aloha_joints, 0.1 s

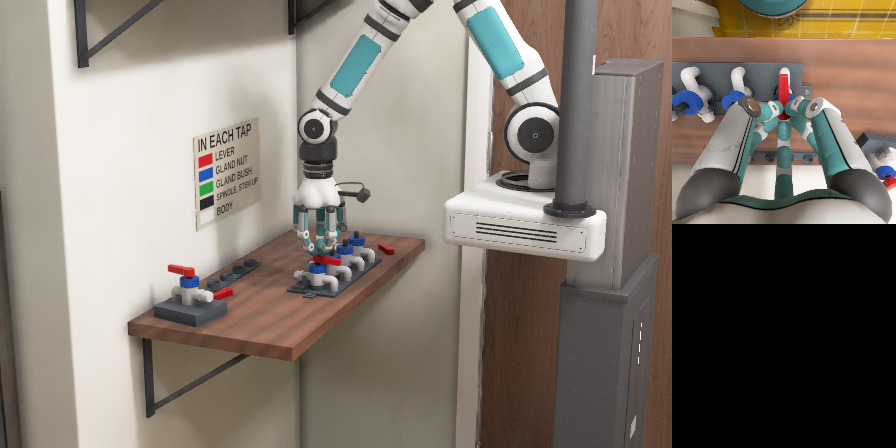R joints -16 22 124 -1 34 -25, 470 116 95, 0 -1 -100, 75 66 -1, 15, tips 0 -15 146, 14 -5 146, 9 13 146, -9 13 147, -15 -5 147. Torso joints 705. Base. Camera -485 1873 666, 45 -86 -25, -89 -46 0
[-0.277, 0.392, 2.168, -0.014, 0.585, -0.436, 0.10, 0.000, -0.015, 0.146, 0.014, -0.005, 0.146, 0.009, 0.013, 0.146, -0.009, 0.013, 0.147, -0.015, -0.005, 0.147, 0.705, 0.000, 0.000, 0.000]

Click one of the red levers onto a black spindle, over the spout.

[-0.278, 0.397, 2.170, -0.014, 0.578, -0.435, 0.05, 0.000, -0.012, 0.145, 0.010, -0.004, 0.144, 0.006, 0.009, 0.144, -0.006, 0.009, 0.145, -0.010, -0.004, 0.145, 0.705, 0.000, 0.000, 0.000]
